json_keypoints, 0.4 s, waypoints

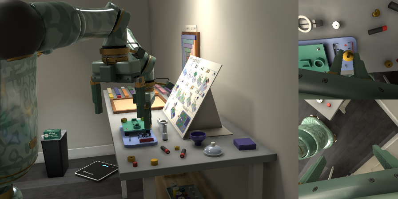R 444 -173 216, 0 0 -100, 89 -46 0, 110. L 505 158 77, 1 0 -100, -14 -99 0, 24. Base. Camera 532 -935 414, -2 97 -22, 100 0 -5
{"right": {"points": [444.7, -172.5, 336.2, 386.5, -143.4, 216.2, 502.3, -202.5, 216.2]}, "left": {"points": [503.2, 157.8, 196.6, 501.8, 136.4, 76.5, 508.0, 179.6, 76.7]}, "base": [0.0, 0.0, 0.000]}

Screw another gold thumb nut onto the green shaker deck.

{"right": {"points": [444.9, -171.9, 336.4, 386.8, -142.9, 216.3, 502.5, -202.0, 216.4]}, "left": {"points": [501.3, 203.8, 211.8, 508.0, 195.8, 91.8, 495.7, 212.7, 91.8]}}
